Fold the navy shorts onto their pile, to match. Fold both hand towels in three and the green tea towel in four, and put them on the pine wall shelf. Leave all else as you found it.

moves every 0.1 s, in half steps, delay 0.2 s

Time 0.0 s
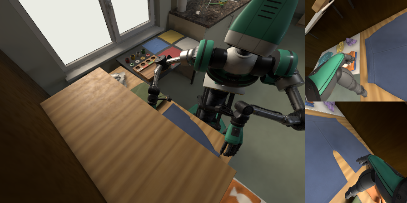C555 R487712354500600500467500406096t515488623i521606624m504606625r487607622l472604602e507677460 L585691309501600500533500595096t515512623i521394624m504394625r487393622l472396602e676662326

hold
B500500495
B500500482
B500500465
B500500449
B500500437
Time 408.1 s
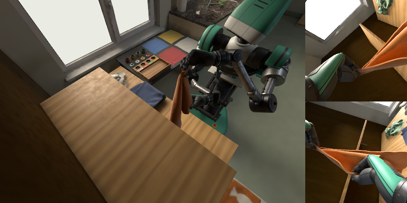C555 R537646339459462417409508541001t515536626i522552626m504553626r487552622l472554609e562699441 L526600348436500423577500436000t516457625i522447627m502451624r488453622l473451609e631654347

Rt502524492i498487495m501496497
Rt505540481i497479490m501492494
Rt507550470i497473485m501488492
Ri497472485m501488493
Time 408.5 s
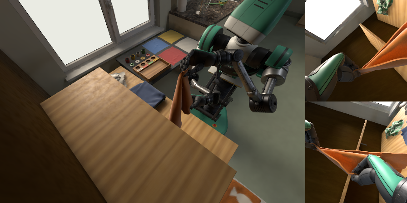C555 R537646339459462417409508541000t514536626i521551626m504551625r487548622l473549609e562699441 L526600348436500423577500436000t516457625i522447627m502451624r488453622l473451609e631654347

hold
Rt508546471
R500498500t508546472
hold
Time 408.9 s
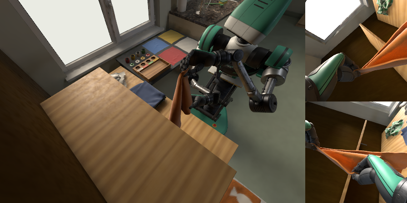C555 R537646339459462417409508541000t513540625i522552626m501551625r487547622l473549609e562699441 L526600348436500423577500436000t516457625i522447627m502451624r488453622l473451609e631654347

hold
R501498503
hold
R499498502
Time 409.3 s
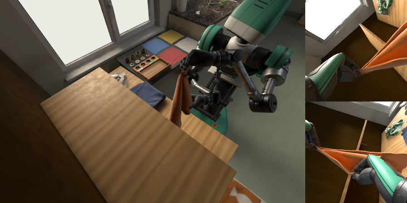C555 R537646339459462417409508541000t513540625i522552626m501551625r487547622l473549609e562699441 L526600348436500423577500436000t516457625i522447627m502451624r488453622l473451609e631654347

hold
hold
hold
hold
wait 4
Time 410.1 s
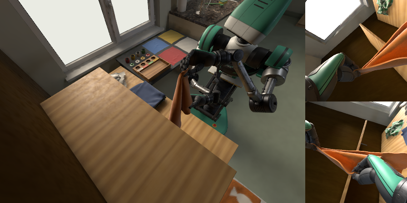C555 R537646339459462417409508541000t513540625i522552626m501551625r487547622l473549609e562699441 L526600348436500423577500436000t516457625i522447627m502451624r488453622l473451609e631654347

hold
hold
hold
hold
hold
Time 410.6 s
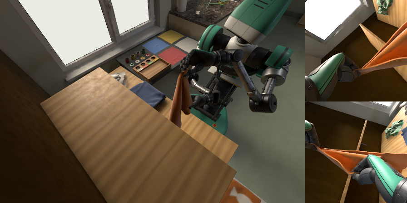C555 R537646339459462417409508541000t513540625i522552626m501551625r487547622l473549609e562699441 L526600348436500423577500436000t516457625i522447627m502451624r488453622l473451609e631654347

hold
R499498502504502501500 L503498499502500501500
R496498505507504505500 L506496496504500500500
R493498508511508506500 L512494492507502498500
R492498510512512509500 L515494489510502497500
R491496512515514510500 L518494487511502498500
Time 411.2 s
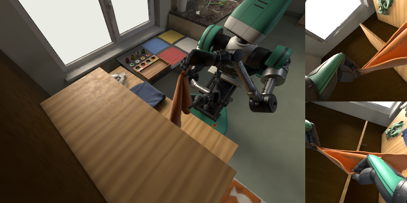C555 R537646339458464417410505543000t513540625i522552626m501551625r487547622l473549609e561699441 L527600347436501423577501436000t516457625i522447627m502451624r488453622l473451609e632654346

R489496513517516513500 L521494484512502496500
R488494515519516513500 L521496484512502496500
R489496513519518511500 L521494484514502497500
R489494513519518511500 L520496486514504497500
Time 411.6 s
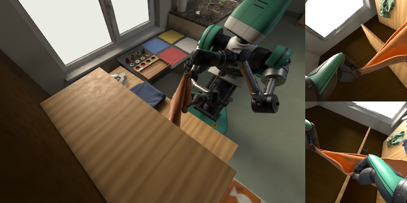C555 R534645342452469418415493552000t513540625i522552626m501551625r487547622l473549609e560698441 L530599344435509425576504435000t516457625i522447627m502451625r488453622l473451609e633653345

R487496512519516513500 L521494484514504497500
R487494512519516513500 L521496484512502496500
R489494513519516513500 L518496485514502497500
R491492514519510513500 L518498485516500502500
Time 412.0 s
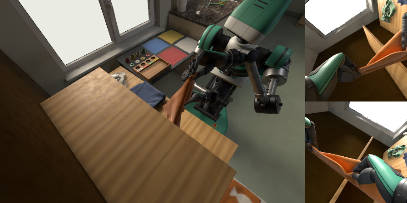C555 R531645344445476420423478560000t514541625i522553626m501551625r487547622l473549609e558697442 L534599341433517428574509434000t516457625i522447626m502451625r488453622l473451609e635653344

R489492513520504516500 L518500485518496509500
R486490514520498516500e465496532 L518502485519494513500
R488490515522494517500 L518504487519494518500
R488486515522494517500 L518504485519494518500
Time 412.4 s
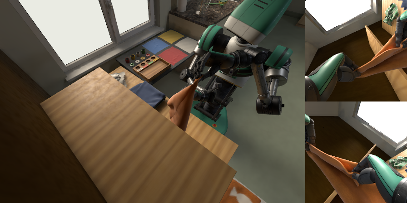C555 R528643347443481420430460560000t514541625i522553626m501551625r487547622l473549609e553697446 L538599338433524429575520437000t516457625i522447627m502451625r488453622l473451609e637655343

R488488515522494517500 L520506486519492518500
R487484517521494518500 L520506486521492518500
R489484517521492518500 L518510487521492518500
R490482515521494518500 L515508489521494518500
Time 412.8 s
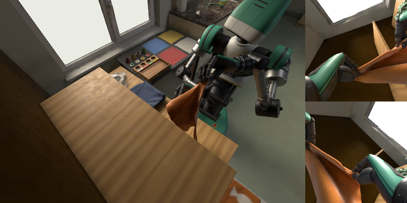C555 R526641350447487416433446551000t514541625i522553626m501551625r487547622l473549609e546696453 L542600335434525429574536443000t516457625i522447627m502451625r488453622l473451609e640663344

R491482514522494517500 L515508489519494518500
R493482512522494517500 L515508489520492516500
R493482512522492515500e463478535 L514510490522490517500
R493480512523492513500e464474533 L515508493523490513500
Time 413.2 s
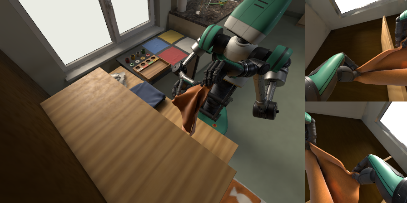C555 R524638352452493412439431539000t514541625i522553626m501551625r487547622l473549609e540694461 L545602333433526430571553453000t516457625i522447627m502451625r488453622l473451609e641670346

R493480512526492510500 L514510492524490511500
R496478511527492508500 L515506493522490508500
R498480510527492508500 L515510493522490508500
R498478510524492509500 L515510495522490508500
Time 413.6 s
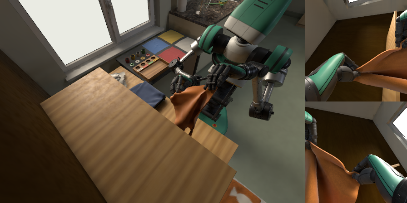C555 R523635355457505410443421523000t514541624i522553626m501551625r487547622l473549609e533688467 L548605331436532431568566467000t516457625i522447627m502451625r488453622l473451609e639675349

R498478512524492509500 L513512494525490507500e497512507
R500478513526492510500 L512512496525490507500e506504500
R500478511527492508500 L513512499524490509500e504506501
R501478509527492508500 L513510499522490508500e497510507
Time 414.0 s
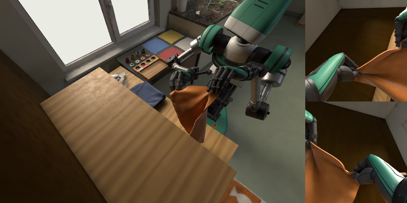C555 R522631357461520410448415503000t514541624i522553626m501551625r487547622l473549609e528682472 L551608330438541433565574485000t516457625i522446627m502451625r488453622l473451609e639677350

R503480510527492508500 L513512499523490507500e499506504
R502478511527494508500 L511510500525490507500e504496495
R503480510528494506500 L510512502526492505500e501496496
R503480510527494502500 L512510502526494503500e493496502
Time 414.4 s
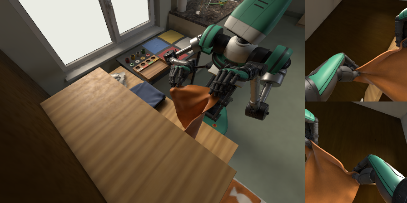C555 R522628359464533413452413487000t514541624i522553626m501551625r487547622l473549609e523672476 L554610330440547435562579500000t517456625i522446627m502451625r488453622l473451609e639678351

R503480510528496500500 L511508504526496499500e494488498
R505480510528496500500 L511508506527496497500e502482490
R507482511528496500500 L513510505529496498500e499482491
R508482512529496498500 L515512506529496498500
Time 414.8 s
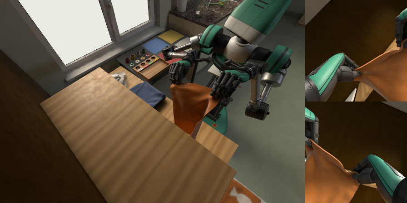C555 R523624361466551421454417467000t514541624i522553626m501551625r487547622l473549609e520663477 L556613331442559444560577519000t517456625i522446627m502451625r488453622l473451609e638676350

R510482512529496498500 L514510507529496498500
R510480512529496498500 L514510509529496498500e495488496
R510482514528496500500 L514512509527496497500e504484489
R510484512526496499500 L514510509524496498500e504486491
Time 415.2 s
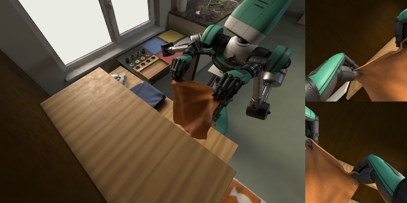C555 R524622364469564430454425452000t514541624i522553626m501550625r487547622l473549609e518655475 L559615332444569454560572534000t517456625i522446627m502451625r488453622l473451609e637674350

R511486511522496498500 L512508509522496498500
R508490507518496498500 L508506507518498498500
R504492506511498500500 L505504504511498498500
R503496503506500500500 L503502503506500500500
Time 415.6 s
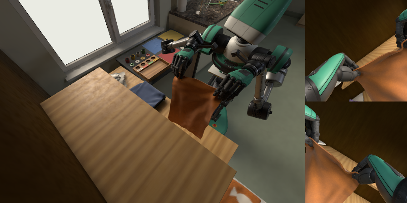C555 R526619366471575441455435439000t514541624i522553626m501550625r487547622l473549609e518649472 L561618334446576465560564547000t517456625i522446627m502451625r488453622l473451609e637672349

hold
hold
hold
hold
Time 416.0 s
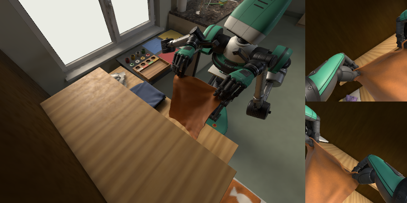C555 R527619367472578444455437436000t514541624i522553626m501550625r487547622l473549609e518648471 L562619335446578468560563550000t517456625i522446627m502451625r488453622l473451609e636672349

hold
hold
hold
hold
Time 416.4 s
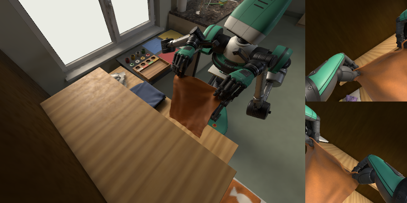C555 R527619367472578444455437436000t514541624i522553626m501550625r487547622l473549609e518648471 L562619335446578468560563550000t517456625i522446627m502451625r488453622l473451609e636672349

hold
hold
hold
hold
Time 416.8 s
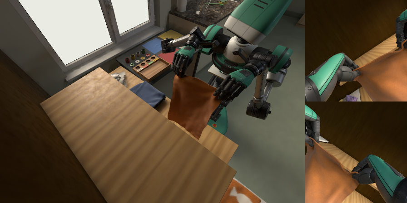C555 R527619367472578444455437436000t514541624i522553626m501550625r487547622l473549609e518648471 L562619335446578468560563550000t517456625i522446627m502451625r488453622l473451609e636672349

hold
hold
hold
hold
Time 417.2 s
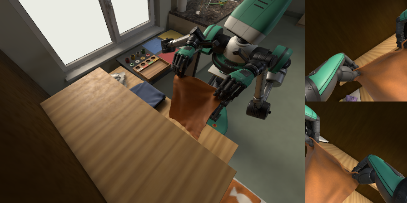C555 R527619367472578444455437436000t514541624i522553626m501550625r487547622l473549609e518648471 L562619335446578468560563550000t517456625i522446627m502451625r488453622l473451609e636672349

hold
hold
hold
hold
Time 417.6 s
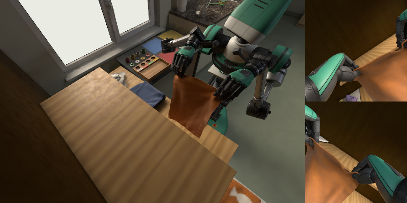C555 R527619367472578444455437436000t514541624i522553626m501550625r487547622l473549609e518648471 L562619335446578468560563550000t517456625i522446627m502451625r488453622l473451609e636672349

hold
hold
hold
hold
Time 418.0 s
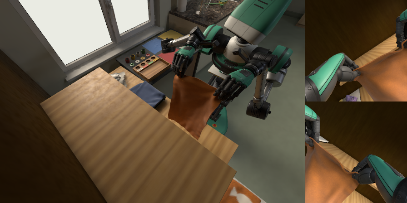C555 R527619367472578444455437436000t514541624i522553626m501550625r487547622l473549609e518648471 L562619335446578468560563550000t517456625i522446627m502451625r488453622l473451609e636672349

hold
hold
hold
hold
